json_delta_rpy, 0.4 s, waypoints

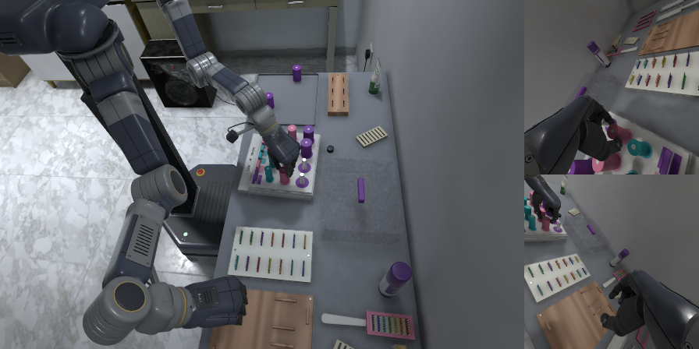R 372 -632 247, 0 0 -100, 92 40 0, 17, tips 15 24 124, 15 69 126, 6 44 74, -10 40 66, -21 39 60. L 446 -222 103, 0 0 -100, -77 64 0, 15, tips 15 -26 124, 15 -66 126, 7 -45 63, -10 -42 56, -22 -42 51. Base. Camera 529 -756 881, -15 55 -82, 99 9 -12

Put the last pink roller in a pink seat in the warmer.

{"right": {"thumb": {"thumb_x": 0.1, "thumb_y": 0.1, "thumb_z": 0.0}, "index": {"index_x": -0.2, "index_y": 0.3, "index_z": 0.0}, "middle": {"middle_x": -0.1, "middle_y": 0.2, "middle_z": -0.8}, "ring": {"ring_x": 0.0, "ring_y": 0.0, "ring_z": 0.1}, "little": {"little_x": 0.1, "little_y": 0.0, "little_z": -0.1}}, "left": {"position": {"x": -0.2, "y": -0.1, "z": 6.8}, "grip": 0.28, "thumb": {"thumb_x": -0.1, "thumb_y": 7.7, "thumb_z": 0.0}, "index": {"index_x": 0.0, "index_y": -9.7, "index_z": -0.1}, "middle": {"middle_x": 0.0, "middle_y": 1.0, "middle_z": 4.5}, "ring": {"ring_x": 0.0, "ring_y": 2.0, "ring_z": 2.5}, "little": {"little_x": 0.5, "little_y": 1.5, "little_z": 3.0}}}
